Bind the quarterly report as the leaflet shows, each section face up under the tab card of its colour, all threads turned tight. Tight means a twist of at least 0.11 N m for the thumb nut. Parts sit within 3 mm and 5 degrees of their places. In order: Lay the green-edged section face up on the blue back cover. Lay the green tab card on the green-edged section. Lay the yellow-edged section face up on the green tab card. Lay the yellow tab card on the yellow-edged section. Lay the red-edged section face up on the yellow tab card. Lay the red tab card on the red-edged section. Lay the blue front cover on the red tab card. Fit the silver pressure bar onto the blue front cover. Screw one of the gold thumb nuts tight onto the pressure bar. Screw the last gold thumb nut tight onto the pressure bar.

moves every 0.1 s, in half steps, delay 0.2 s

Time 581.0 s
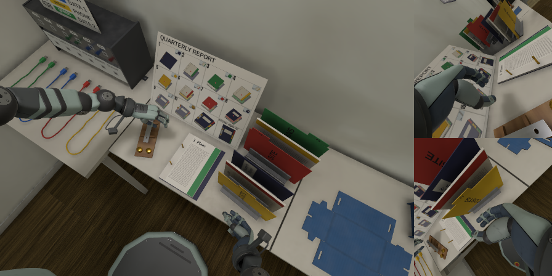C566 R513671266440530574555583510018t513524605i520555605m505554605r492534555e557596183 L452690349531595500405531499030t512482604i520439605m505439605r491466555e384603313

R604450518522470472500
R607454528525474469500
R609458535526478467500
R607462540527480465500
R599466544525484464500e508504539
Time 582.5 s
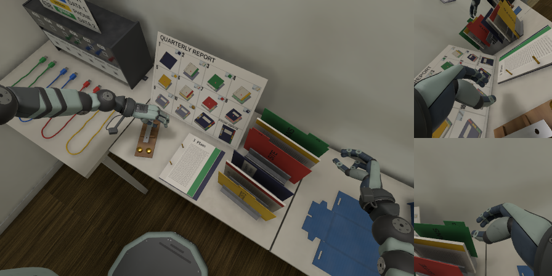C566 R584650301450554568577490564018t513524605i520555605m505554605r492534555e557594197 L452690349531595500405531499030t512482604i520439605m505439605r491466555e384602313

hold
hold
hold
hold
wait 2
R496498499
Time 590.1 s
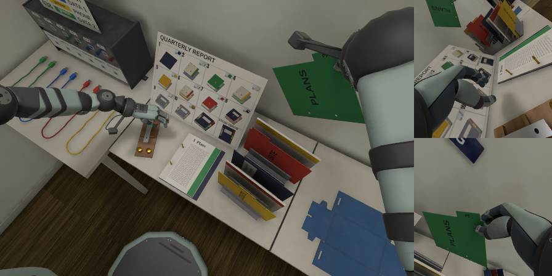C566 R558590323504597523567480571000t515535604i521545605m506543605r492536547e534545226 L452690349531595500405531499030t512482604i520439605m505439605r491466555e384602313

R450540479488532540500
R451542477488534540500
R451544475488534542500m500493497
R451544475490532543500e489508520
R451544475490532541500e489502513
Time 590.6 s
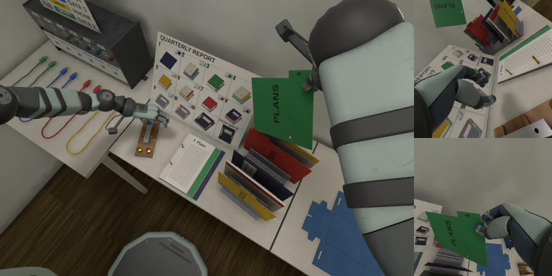C566 R545600318476596516586513550000t514535604i520546605m504542605r492536547e531547231 L452690349531595500405531499030t512482604i520439605m505439605r491466555e384602313

R451542475488534540500t500517493m499492496e494506511
R451542475488534542500e506518508
R450546474490534543500e518526504
R452550473492534542500e525528494
R452552473495534540500e535536484
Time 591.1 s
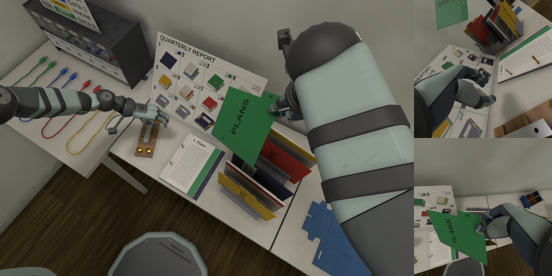C566 R531612312446582519584552517000t514535604i520546605m504543606r492536547e531549233 L451690349531595500405531499030t512482604i520439605m505439605r491466555e384602313

R448554472498534537500
R446558471501536534500
R446564471504538533500
R446566471506540532500
R443570470509542529500
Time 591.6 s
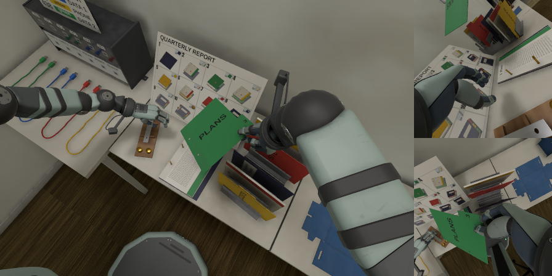C566 R516627306430560539562578490000t514535604i520545605m504543606r492536547e542560227 L452690349531595500405531499030t512482604i520439605m505439605r491466555e384602313

R441574469513544525500
R438578471516546522500
R438580471518548521500
R436584470519548519500t499517493m501493496
R436586470520548517500
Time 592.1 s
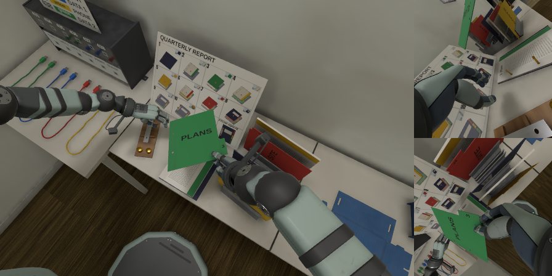C566 R500647299441537572534592480000t514535604i520545605m504543606r492536547e552579219 L452690349531595500405531499030t512482604i520439605m505439605r491466555e384602313

R439582473520546517500e483608507
R446576478521542513500m499492495
R456572481520536509500
R468566483517528506500
R475562487516524501500
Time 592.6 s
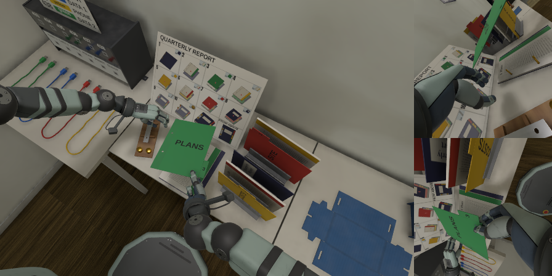C566 R484669293473514595511599488000t513535605i520545605m506543605r492536547e549606219 L452690349531595500405531499030t512482604i520439605m505439605r491466555e384602313

R482564492518522496500
R487566494520518492500e431576523
R492554497520512492500
R498536499515508492500
R501518498
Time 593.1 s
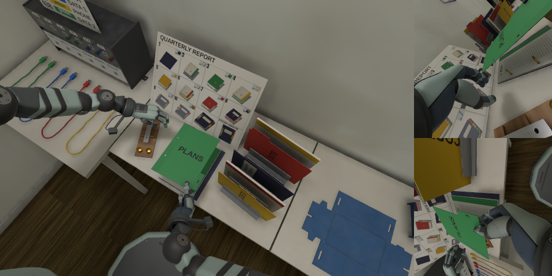C566 R479687290494500600510599501000t513535605i520545605m507543605r492536547e534629222 L452690349531595500405531499030t512482604i520439605m505439605r491466555e384602313

R501506498504502499500
hold
hold
hold
hold
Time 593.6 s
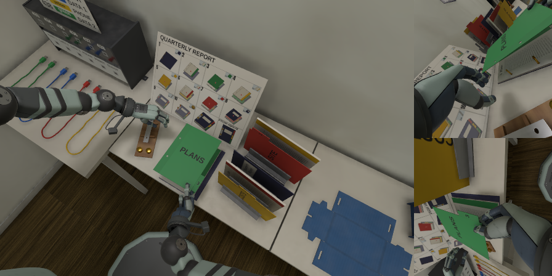C566 R479691290497494600513599506000t513535605i520545605m507543605r492536547e527635223 L452690349531595500405531499030t512482604i520439605m505439605r491466555e384602313

hold
R501496498
hold
hold
R499504497499500496500
R499512497497500490500
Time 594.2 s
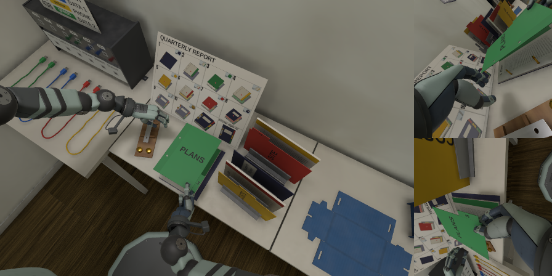C566 R479691291497494600513599506000t513535605i520545605m507543605r492536547e528635223 L452690349531595500405531499030t512482604i520439605m505439605r491466555e384602313

R499520497496500488500
R499526497494502485500
R499526496494502485500
R499518497497500490500
R499510497499500496500
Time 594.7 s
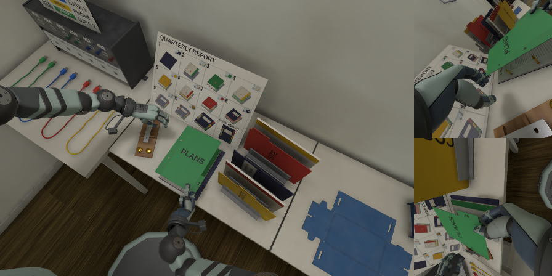C566 R479695291497498600522598503000t513535605i520545605m507543605r492536547e524637225 L452690349531595500405531499030t512482604i520439605m505439605r491466555e384602313

R499506496
hold
R501500498
Rt500518492m498491496
hold
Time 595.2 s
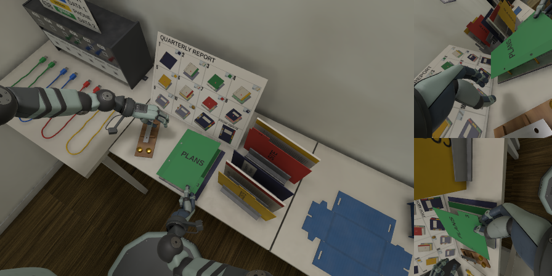C566 R479699290497500600526596501000t513535605i520545605m507543605r492536547e522639225 L452690349531595500405531499030t512482604i520439605m505439605r491466555e384602313

hold
R499500496
R499502496500502500500
R499504496
R499506497498502499500
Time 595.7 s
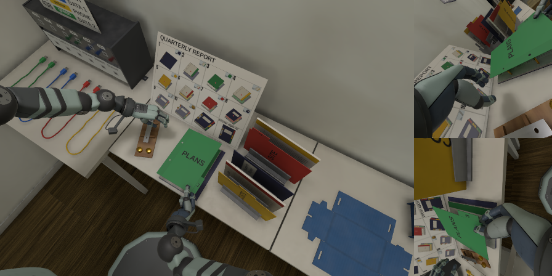C566 R479699290497500600526596501000t513535605i520545605m507543606r492536547e522639225 L452690349531595500405531499030t512482604i520439605m505439605r491466555e384602313

R499506497494502498500
R501504498492500497500
R501504496494500498500
R501502496496500499500
R501500498
